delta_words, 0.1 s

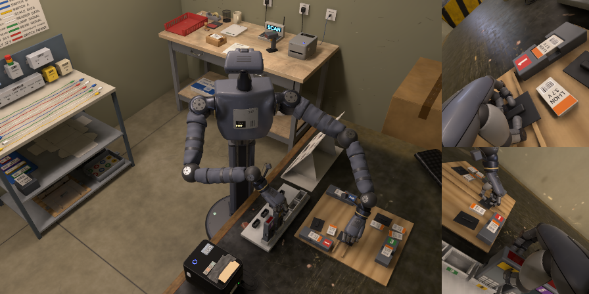R 215 1350 1086, 14 99 -8, 80 -16 -58, 30, tips 15 22 124, 23 68 126, 6 68 126, -10 43 56, -22 42 51. L 532 1494 1025, -4 100 4, 60 0 80, 9, tips 17 -30 107, 18 -64 108, 6 -44 74, -10 -40 66, -21 -39 59. Base. Camera 2362, -3 66 75, 100 4 0

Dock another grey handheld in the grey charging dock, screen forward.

R left 1 up 7 open 13t500496500i500506500m500506500r500498505l500498504 L down 2 tipaway 0 close 3t500499500i500505500m500500500r500500499l499500499 B500500500
